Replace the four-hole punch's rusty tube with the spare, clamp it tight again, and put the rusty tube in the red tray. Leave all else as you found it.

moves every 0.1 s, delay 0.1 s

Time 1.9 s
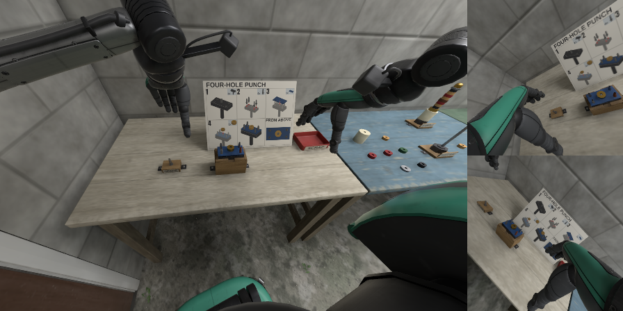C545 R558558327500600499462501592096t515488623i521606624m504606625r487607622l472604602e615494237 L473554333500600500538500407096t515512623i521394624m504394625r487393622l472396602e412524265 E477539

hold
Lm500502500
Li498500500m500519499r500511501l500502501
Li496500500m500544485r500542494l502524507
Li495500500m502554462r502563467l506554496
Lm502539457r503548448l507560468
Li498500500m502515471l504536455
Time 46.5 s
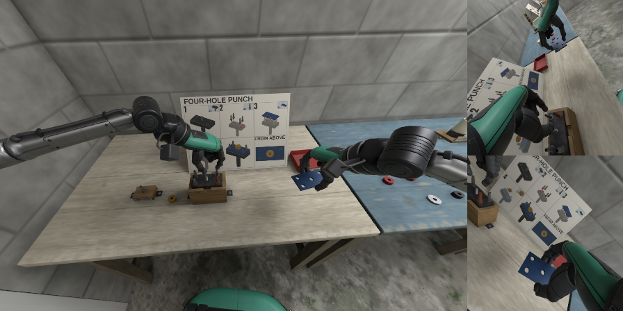C545 R557589315499600501473499596044t515516624i524576625m506576625r490543556l478542551e627548234 L486587324499600500409499459013t515473624i515433625m506457574r490460566l479461560e390542275 E505537

L501510500
L500503500
hold
hold
hold
L499505500
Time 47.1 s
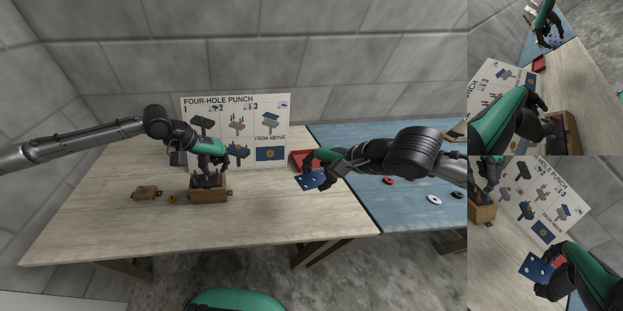C545 R558589315500600500473500596044t515516624i524576625m506576625r490543556l478542551e627547233 L488591324500600500408500460013t515473624i515433625m506457574r490460566l479461560e391544276 E505537

L499511499e500500500
L499514499
L500512500
L500512500
L500510500
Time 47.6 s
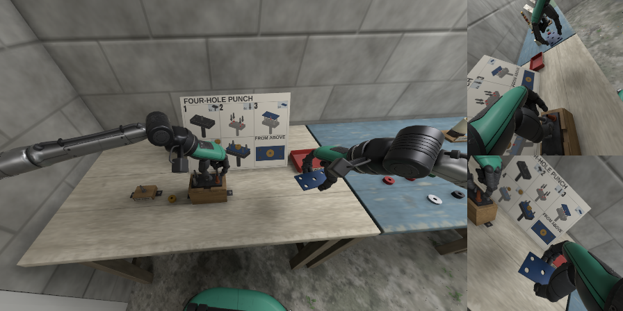C545 R558589315500600500473500596044t515516624i524576625m506576625r490543556l478542551e627547233 L488596324500600500408500460013t515473624i515433625m506457574r490460566l479461560e391544276 E505537

L500506500
L500502500
hold
Lt501498500i500501500
Lt500495500i500503500
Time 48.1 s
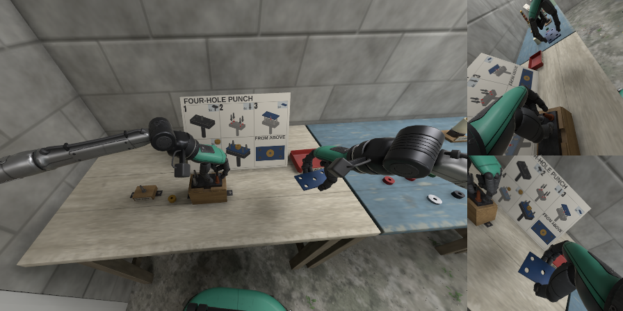C545 R558589315500600500473500596044t515516624i524576625m506576625r490543556l478542551e627547233 L488599324500600500408500460013t515473624i515433625m506457574r490460566l479461560e391545276 E505537

Li500503500
Lt500496500i500504500
Lt500497500i500504500
Lt500497500i500504500
Lt500497500i500504500
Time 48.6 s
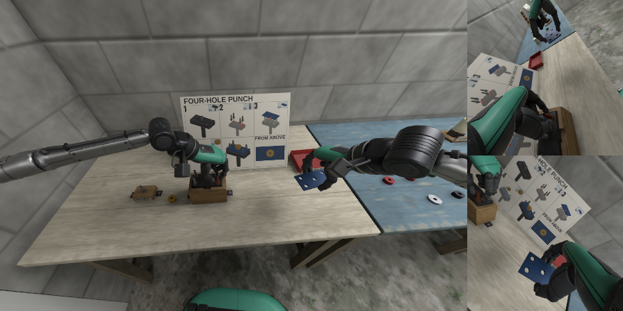C545 R558589315500600500473500596044t515516624i524576625m506576625r490543556l478542551e627547233 L488599324500600500408500460005t515467624i516439625m506457574r490460566l479461560e391545276 E505537

Lt500497500i500504500
Lt500496500i501504500
Rt501521496m501490498 Li501504500
Lt500501500i500501500
Lt500496499i500505498l500500499
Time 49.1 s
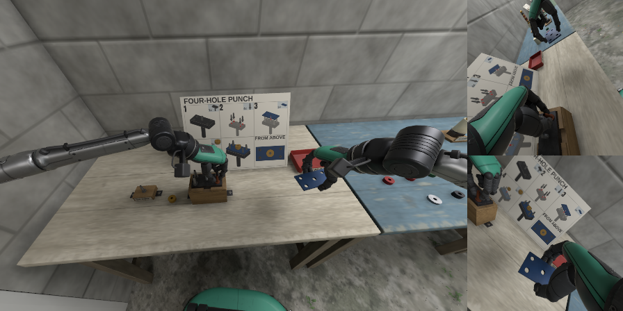C545 R558589315500600500473500596045t515516624i524576625m507576625r490543556l478542551e627547233 L488599324500600500408500460000t515464624i516442626m506457574r490460566l479461560e391545276 E505537

Lt501492497i501509496m500500497r500500497l500500497
Lt501489496i502510496l501500497
L500499499t501489496m500500497r500500497
L500495499m500500497r500500497l501499498
L500490500i501510497m500500497l500500498
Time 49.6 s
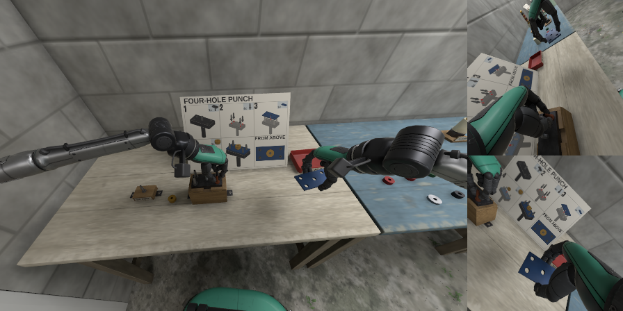C545 R558589315500600500473500596045t515516624i524576625m507576625r490543556l478542551e627547233 L488598324500600500408500460000t515463624i516444625m506457571r490460563l479461557e391545276 E505537

L500484500t501490497m500500497r500500497l500500498
L500480500m500500497r500500497l500500498
L502476502501498500500
L504475504501496500500m500500497r500499498l500499498
L507483506503490498500
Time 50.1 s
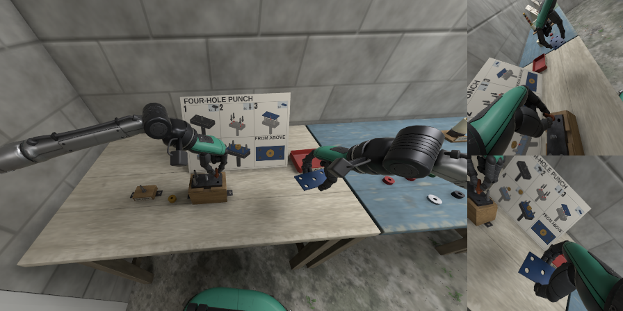C545 R558589315500600500473500596045t515516624i524576625m507576625r490543556l478542551e627547233 L489589325500600501409500458000t515463624i516444625m506456566r490460559l479460553e391543276 E505537

L508493507504485497500
Rt503521496i498489498m499489497 L510499507505483497500m500499498r500499499l500499499
L511500509506483497500
L511501509506483496500e508502507
L511501509506483496500r499499499
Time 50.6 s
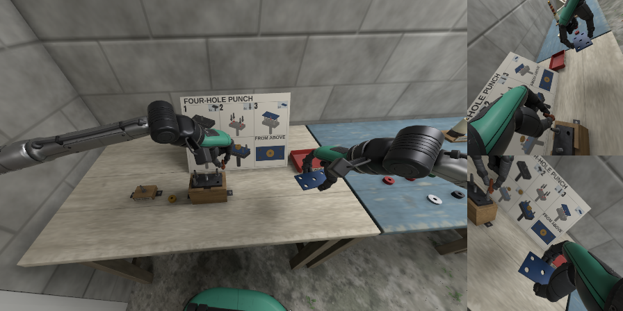C545 R558589315500600500473500596044t516516624i523576625m507576625r490543556l478542551e627547233 L494586329504599509424509435000t515463624i516444625m506455563r490458557l478458551e393543278 E505537

L512501509506483496500
L511502509506483497500
L511501509506483497500
L512501509506483496500
L512502510506483496500
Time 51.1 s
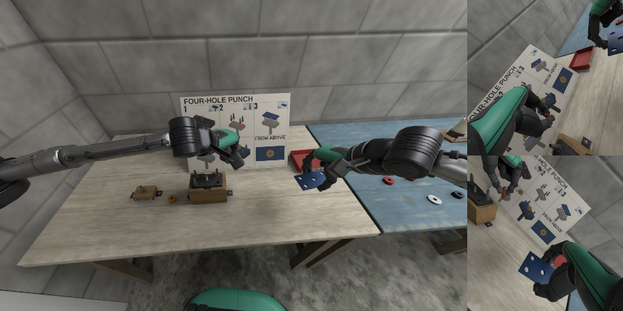C545 R558589315500600500473500596044t516516624i523576625m507576625r490543556l478542551e627547233 L500587335506598521449521417000t515463624i516444625m506455563r490458556l478458551e399547284 E505537

Rt500521496 L512502510506482497500
L512501509505482497500
L512501509505483497500e526508513
L511501509506484497500e526507512
L511500508506485497500e526507511
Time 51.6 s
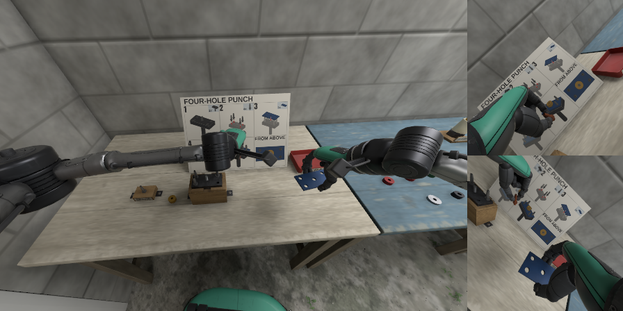C545 R558590315500600500473500596044t515516624i523576625m507576625r490543556l478542551e627547233 L506588341504595532479532408000t515463624i516444625m506455563r490458556l478458551e412553290 E505537

L508501505504489498500
L505500504502493499500
L502500502501496499500
hold
L500499499501500500500
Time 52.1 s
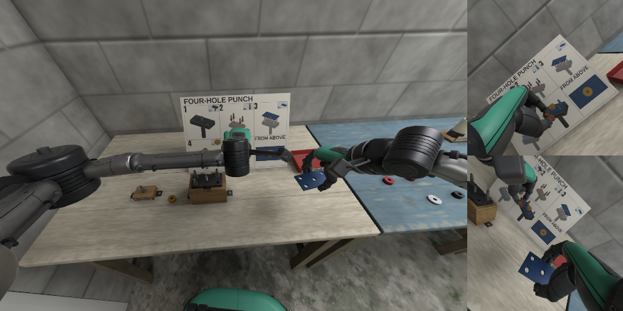C545 R558589315500600500473500596044t515516624i523576625m507576625r490543556l478542551e627547233 L509588343502593537495537407000t515463624i516444625m506455563r490458556l478458551e421556294 E505537

hold
hold
L500500500 B500499498
B501494490
B502483474
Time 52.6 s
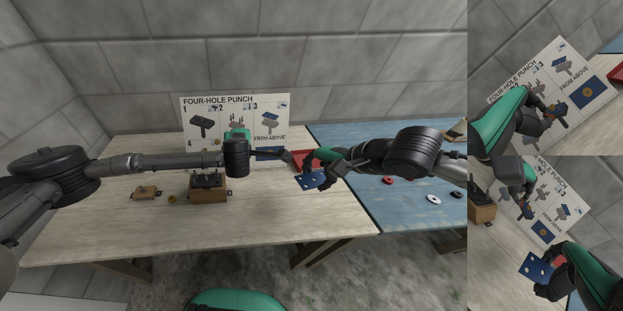C545 R558589315500600500473500596044t515516624i523576625m507576625r490543556l478542551e627547233 L510588343502593538495538408000t515463624i516444625m506455563r490458556l478458551e421556294 E505537

B502472457
B502464444
B502461438
B502461439
B502466447
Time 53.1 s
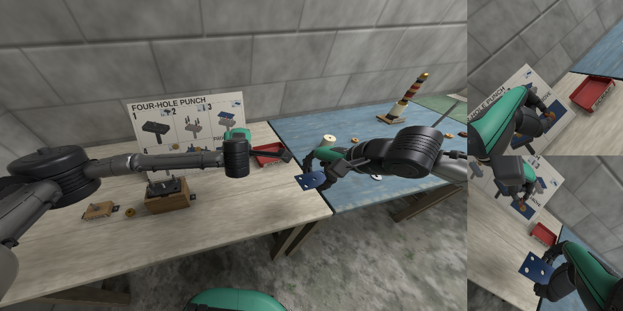C545 R558590315499600500473500596044t515516624i523576625m507576625r490543556l478542551e624547235 L509588343502593538494538408000t515463624i516444625m506455563r490458556l478458551e416556292 E505537

B502475460
B502486478
hold
hold
hold
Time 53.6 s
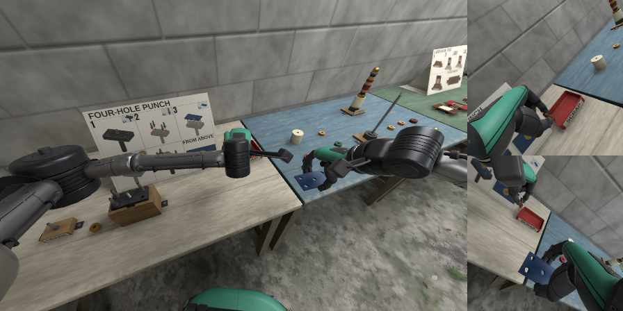C545 R558590315499600500473499596044t515516624i523576625m507576625r490543556l478542551e627547233 L509588343502593538495538408000t515463624i516444625m506455563r490458556l478458551e421556294 E505537

hold
hold
hold
Rt500521496i500490499
hold
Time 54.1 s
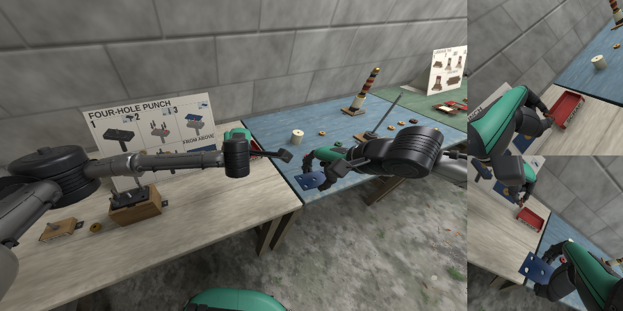C545 R558590315500600500473500596044t515516624i523576625m507576625r490543556l478542551e627547233 L509588343502593538494538408000t515463624i516444625m506455563r490458556l478458551e421556294 E505537

hold
hold
L502502506
L503505514
L504510525
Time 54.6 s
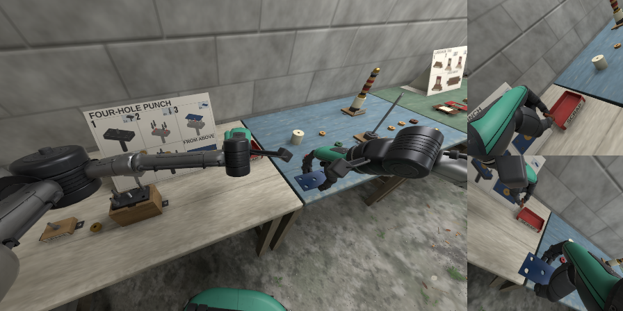C545 R558589315500600500473500596044t514516624i524576625m507576625r490543556l478542551e627547233 L510588345502593538495538408000t515463624i516444625m506455563r490458556l478458551e421556294 E505537

Rt502521496 L505513535500501500500
L506517541e512501504
L505519542e515501504
L503521539500501499500e515503503
L501522536e514505502
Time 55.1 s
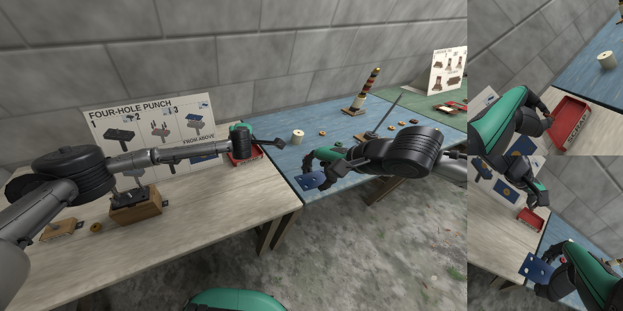C545 R558589315500600500473500596044t514516624i524576625m507576625r490543556l478542551e627547233 L513597364502593537494537407000t515463624i516444625m506455563r490458556l478458551e427557295 E505537

L498525532e513507501
L497527528e513508500
L497527519t502490497i502510496r500499499e511508499
L498526511501500500500
Rt503521496 L499522504
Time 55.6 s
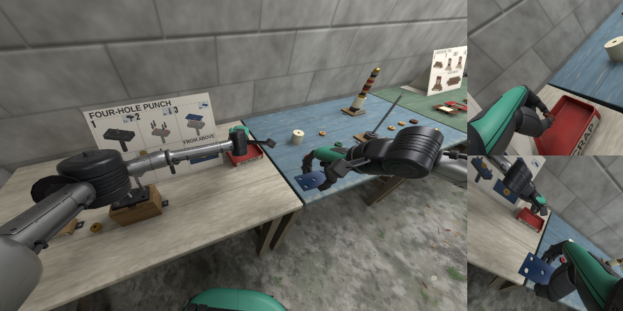C545 R558590315500600500473500596044t514516624i524576625m507576625r490543556l478542551e627547233 L512611378503593537493537407000t515463624i516444625m506455563r490457556l478458551e434560296 E505537

L499520501
L500514500
L500511499t501493498i501508498
L500505499t500498499i500503499
Lt500501500i500499500
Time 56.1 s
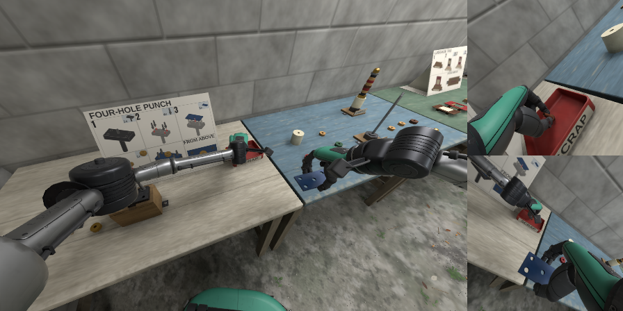C545 R558590315500600500473500596044t516516624i524576626m507576625r490543556l478542551e627547233 L512619379503593537493537408000t516463624i516444625m506455563r490457556l478458551e437565295 E505537

Lt500501500
Lt500502500i500498500
Lt500502500i500498500
Lt500506500i499494500m500500502r500501501l500501501
Lt500507500i499492500r500501502l500500503
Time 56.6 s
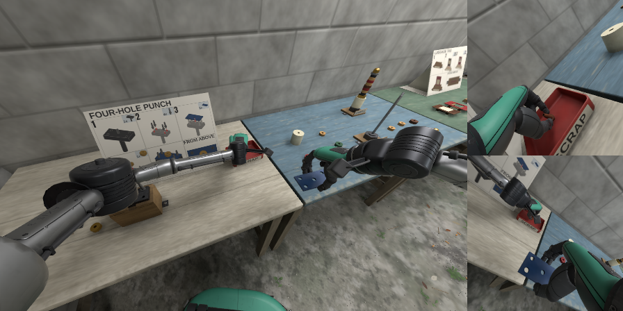C545 R558590315500600500473500596044t516516624i524576626m507576625r490543556l478542551e627547233 L512619379503593537493537408003t515466624i516441625m506455563r490457556l478458551e437565294 E505537

Lt500506500i499493500m500501507r500502506l500501504
Lm500501504r500501504
Lm500502505l501502504
Lm500501504r500502503
Lr500502503l501501503
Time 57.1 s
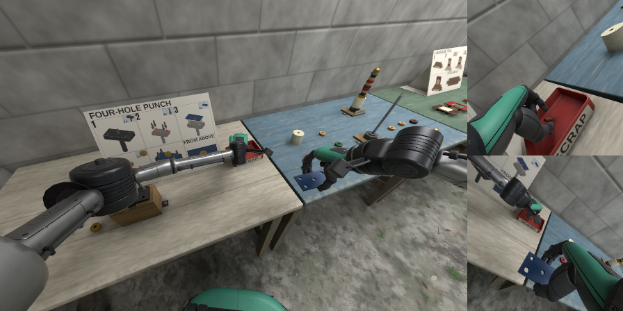C545 R558590315500600500473500596044t516516624i524576626m507576625r490543556l478542551e627547233 L512619379503593537493537408013t515473624i515433625m506458570r490459561l478461557e437565294 E505537

L500494498m500500502r500501503
L500487495i500501500m500499502r500499503l500500502
L499481495r500499501
L499478495r500499501e493490504
L500470496e492486505
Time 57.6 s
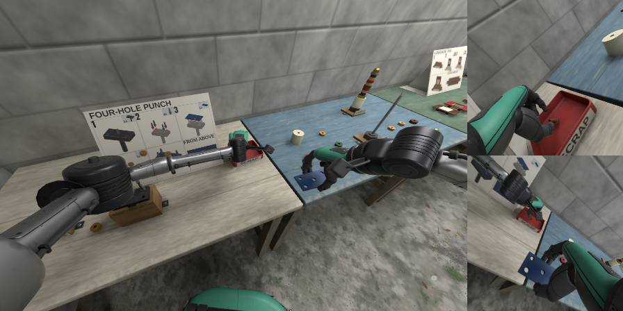C545 R558590315500600500473500596044t516516624i524576626m507576625r490543556l478542551e627547233 L512614378503593537493538408013t515473624i515433625m507457574r490460565l478461560e435563295 E505537

L499464495e491484504
L496464485498504501500
L492468472496508502500
L489476460495510502500
L487481455494511503500e464488491
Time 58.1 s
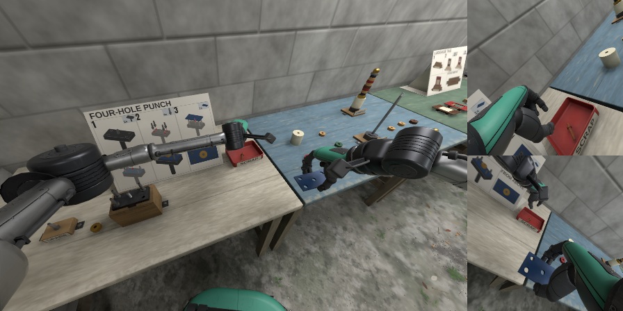C545 R558590315500600500473500596044t516516624i524576626m507576625r490543556l478542551e627547233 L510597369504594534486535407013t515473624i515433625m507457574r490460566l478461560e426556296 E505537

L484485454494512503500e463487488
L480487455494513503500e461486484
Rt500521496 L474488458493514503500
L468491461492515503500
L462493466492515503500
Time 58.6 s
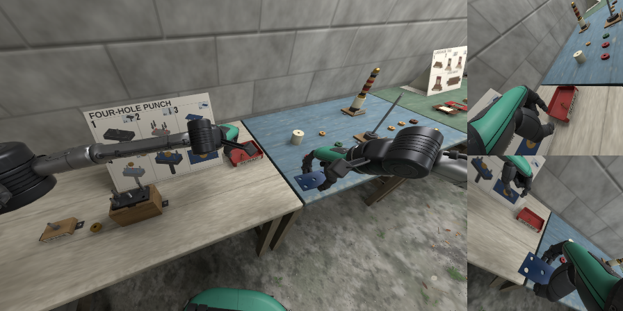C545 R558590315500600500473500596044t515516624i524576626m507576625r490543556l478542551e627547233 L499589345505597524463524410013t515473624i515433625m507457574r490460566l478461560e406549288 E505537

L458496470493515503500
L456497473493515503500
L455498475493514503500
L455498475493514503500
L455498475493514503500
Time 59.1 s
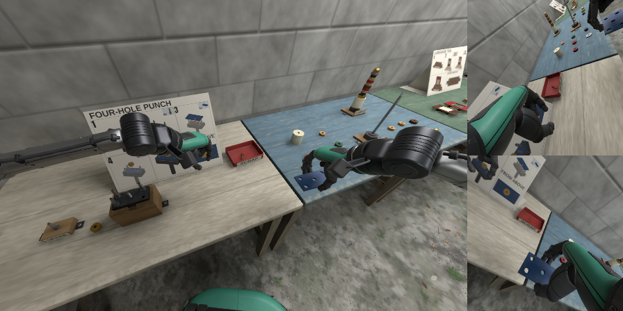C545 R558590315500600500473500596044t515516624i524576626m507576625r490543556l478542551e627547233 L476587330504599511439511421013t515473624i515433625m507457574r490460566l478461560e385542268 E505537

L457498477493514503500
L461498479494513503500
L470498485495509502500
L480499490496506501500
Rt502521496 L489500495
